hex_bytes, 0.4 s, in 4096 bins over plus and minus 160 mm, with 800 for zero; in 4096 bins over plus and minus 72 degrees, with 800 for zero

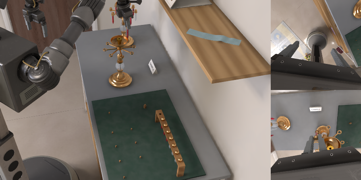R -29 970 1584, 15 99 7, 41 0 -91, 17. L -502 948 1487, 0 100 0, 82 0 -57, 110. Base. Camera 1312, 1 68 74, 100 -1 0

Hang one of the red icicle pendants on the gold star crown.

7C380F928800800800FFF800800800800800800000800800800
